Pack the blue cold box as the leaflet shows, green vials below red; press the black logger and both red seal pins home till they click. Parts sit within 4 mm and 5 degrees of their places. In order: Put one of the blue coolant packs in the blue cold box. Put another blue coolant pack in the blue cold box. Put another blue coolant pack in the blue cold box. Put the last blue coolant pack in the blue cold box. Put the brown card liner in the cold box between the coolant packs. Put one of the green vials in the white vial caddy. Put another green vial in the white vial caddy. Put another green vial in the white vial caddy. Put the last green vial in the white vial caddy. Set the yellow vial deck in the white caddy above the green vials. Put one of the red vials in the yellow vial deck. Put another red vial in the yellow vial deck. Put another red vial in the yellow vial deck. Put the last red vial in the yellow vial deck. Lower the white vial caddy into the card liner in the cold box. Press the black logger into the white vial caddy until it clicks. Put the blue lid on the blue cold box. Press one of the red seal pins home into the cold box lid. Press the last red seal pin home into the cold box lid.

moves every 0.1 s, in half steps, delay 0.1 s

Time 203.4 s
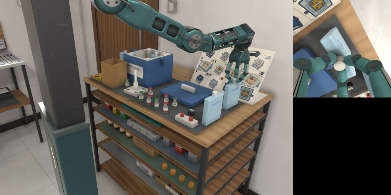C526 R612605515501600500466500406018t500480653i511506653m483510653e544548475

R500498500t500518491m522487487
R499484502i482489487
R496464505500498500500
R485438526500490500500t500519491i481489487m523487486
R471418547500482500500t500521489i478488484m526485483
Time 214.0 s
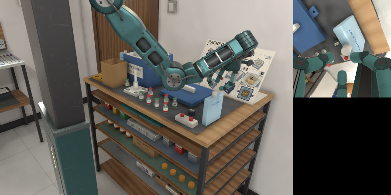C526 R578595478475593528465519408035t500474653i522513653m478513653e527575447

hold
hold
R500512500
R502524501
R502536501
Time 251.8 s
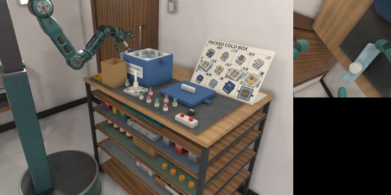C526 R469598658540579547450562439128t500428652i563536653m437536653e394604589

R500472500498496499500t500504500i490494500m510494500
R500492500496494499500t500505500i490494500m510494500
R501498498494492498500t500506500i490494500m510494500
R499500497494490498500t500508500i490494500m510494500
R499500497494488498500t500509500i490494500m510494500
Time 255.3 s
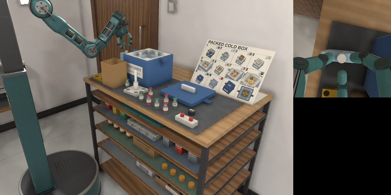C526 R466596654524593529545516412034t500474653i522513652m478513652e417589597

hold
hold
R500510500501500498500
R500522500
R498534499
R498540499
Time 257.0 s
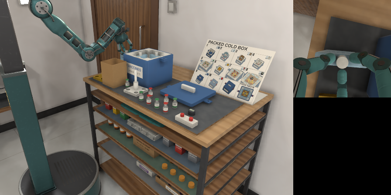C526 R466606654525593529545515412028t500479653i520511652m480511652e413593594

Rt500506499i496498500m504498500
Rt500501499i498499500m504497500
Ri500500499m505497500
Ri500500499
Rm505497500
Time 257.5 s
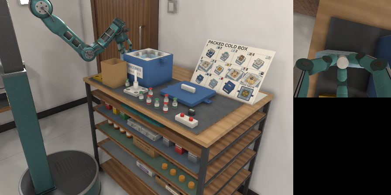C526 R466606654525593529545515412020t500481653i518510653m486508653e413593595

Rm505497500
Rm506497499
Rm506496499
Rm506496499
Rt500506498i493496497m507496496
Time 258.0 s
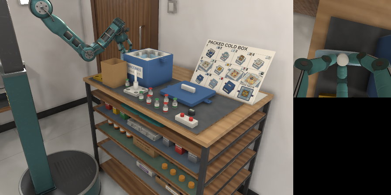C526 R466606654525593529545515412018t500480653i519511653m491505653e413593594

Rt500515493i482489490m516491488
Rt500523488i472484482m524486480
Rt500523487i472483480
Rt500517490i479488485m517490485
Rm517490486
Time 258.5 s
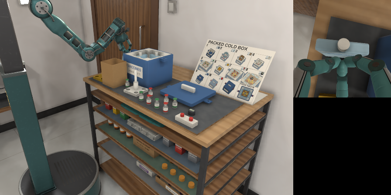C526 R466606654525593529545515412000t500489649i510506649m502499646e413593594

Rt500499503i502501504m494503507
hold
Rt500500502i501500503
Rt500505500i496498500
Rt500506500i495497500
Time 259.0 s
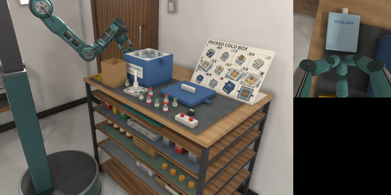C526 R466606654525593529545515412004t500486653i512507653m498501652e413593594

R503502503500502500500t500497500i502501500m489506500
R507504509501508503500t500490499i508505500m485509500
R514508518504516506500t500484499i513508500m482510500
R521512528508526507500t500482500i516509500m482510500
R527516536510532508500t500482500i516509500m483510500
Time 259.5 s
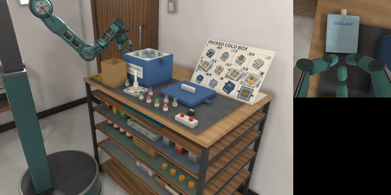C526 R467607656524593528540517410022t500480653i517510653m484509652e413593595

R530518539510534508500t500482500i517510500m483510500
R532518540510536508500t500482500i517510500m483510500
R532518538512536509500t500482500i517510500m483510500
R532520538512536509500t500483500i516509500m483510500
R530520538512536509500t500483500i516509500m484509500
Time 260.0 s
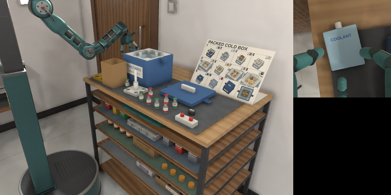C526 R475612666525593529509527404079t500451653i541524653m459524653e413591599

R530520538512536509500t500482499i516509499m484509499
R530520538512534509500t500482499i516509499m484509499
R530522538512534507500t500485500i515508500m486508500
R531520536512536507500i510506500
R532520534514536508500t500495500
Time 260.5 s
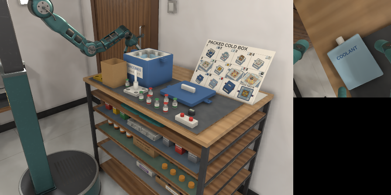C526 R483618676526592530476536410135t500424652i565538653m434538652e414588604

R532522534514536508500t500499500
R529522531514532508500
R524518527512528507500
R521514519511522504500
R514510514507516503500
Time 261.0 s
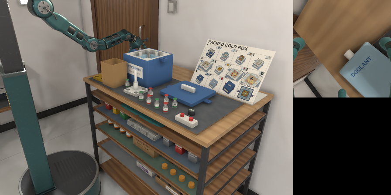C526 R491623684528591532448542426145t500419653i571541653m430540653e416583610

R508506507504508501500
hold
R500500500
hold
hold
R501510498500502500500
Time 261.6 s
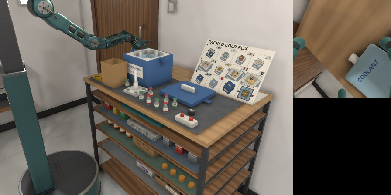C526 R493625686529590533442544432145t500420653i571541653m430540653e416581611

R501522498
R501534498
R500536500
R500532500
R500524500
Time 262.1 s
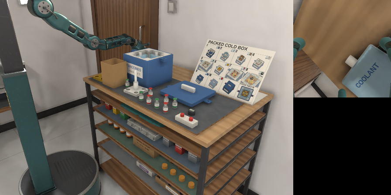C526 R493631686529590533441544432145t500420653i571541653m430540653e417580611

R500516500
R500508500
R500502500
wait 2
Ri493496501m508495502
Ri492495502
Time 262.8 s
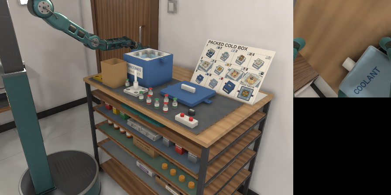C526 R493635686529590533441544432145t500420653i571541653m430540653e417580612

Ri492495501m508496501
Ri493496501m506497500
Ri494496500m506497500
Ri493496500m508496500
Ri492495501m510494501
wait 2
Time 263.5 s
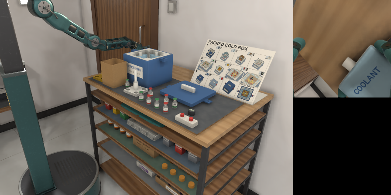C526 R493635686529590533441544432132t500420653i562536653m438536653e417580612

hold
Ri491495501
R501496498
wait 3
R499492497
R499486497501500498500
R496476494503500499500
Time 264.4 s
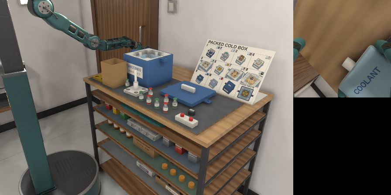C526 R493634686529590533441544432132t500420653i562536653m438536653e417580612

R492464493503500499500
R490454487503498497500
R486452486503498497500
R484452481503500497500
R481456478503500497500
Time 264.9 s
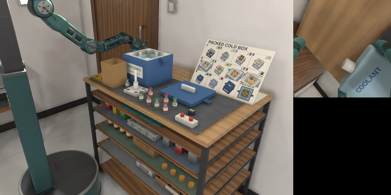C526 R491624683531588536443548433132t500420653i562536653m438536653e413586608

R478458474503500497500
R476460473503500497500
R475464471503500497500
R474468468503500497500
R473472466503500497500
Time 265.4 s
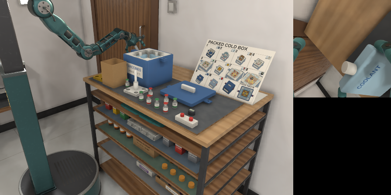C526 R485613676534585539444552435132t500420653i562536653m438536653e408593602

R471476465503500497500
R471480465503500497500
R472484468503500499500
R474490468503500499500
R475492471503500499500
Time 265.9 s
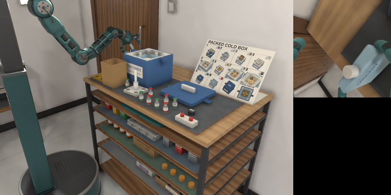C526 R477608667537583542446556438132t500420653i562536653m438536653e401599596

R476494473501500498500
R480496475501500498500
R485498479503500499500
R487498484
R490500487501500498500
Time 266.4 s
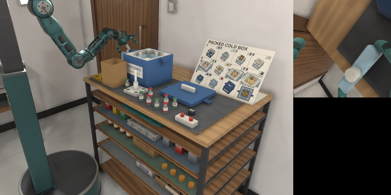C526 R472607661538581544447559439132t500420653i562536653m438536653e396604590

R494500493
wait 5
R501502498
hold
hold
hold
Ri502501501m498501501
hold
Ri501501502m499501502
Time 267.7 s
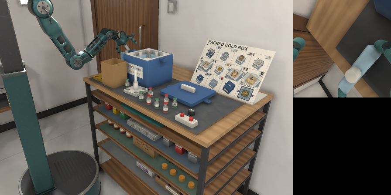C526 R471607660539581544447559439135t500420653i564537653m436537654e394605589

R500500500i503502501m499501502
Ri506503499m498501501
Ri508504498m493504499
Ri508505498m491505497
Ri506503498
hold
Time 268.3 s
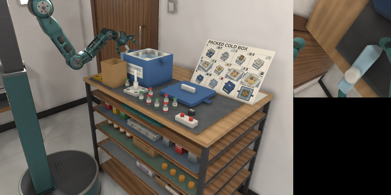C526 R471607660539581544447559439146t500420653i572541653m429541654e394605589

hold
Rm499501499
hold
R500498500t500503500i496498501m504498501
R500480500t500509500i491495501m509495501
R500458500t500510500i488493501m512493501
R500440500t500508500i490494500m510494500
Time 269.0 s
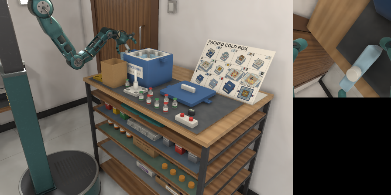C526 R471604660539581544447559439138t500426653i568539653m432540653e395604589

R500432500500498500500t500505500i490495500m509495500
R500450500497496501500t500504500i491495500m509495500
R500474500496494500500t500504500i490494500m509495500
R499490497494490498500t500505500i490494500m509495500
R499496497494488498500t500507500i490494500m509495500
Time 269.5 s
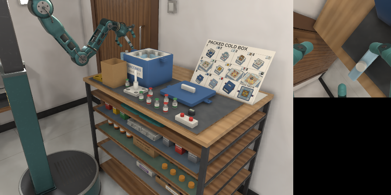C526 R471592660537582544449558436109t500434653i553531653m446531653e401600594

R499500497492486499500t500508500i490494500m509495500
R499502497492484499500t500508500i490494500m510494500
R499502497490482498500t500508500i490494500m510494500
R499502497488480497500t500508500i490494500m510494500
R497502497488476497500t500508500i489494500m511494500
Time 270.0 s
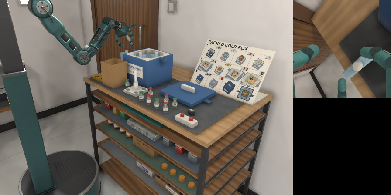C526 R470593659533584543459554426082t500445653i540523653m459524653e404599594

R497504497487476499500t500510500i489494500m511494500
R497502497486474499500t500512500i489494500m511493500
R499502497486474499500t500512500i495497500m510494500
R498502495486474497500t500513500i495497500m506497500
R497502497484472496500t500513499m504498499
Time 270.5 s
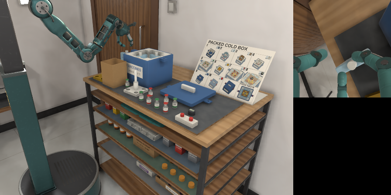C526 R469594658525589538480543412046t500463653i525514653m475514653e410595595

R497502497484472498500t500507498i489494496m510494496
R497502497484472498500t500502500i499499500m501499500
R498502495486474499500t500502499i497498499m503499499
R497502497486474499500t500511497i490494495m510494495
R497502497486474499500t500501501i503502501m497502501
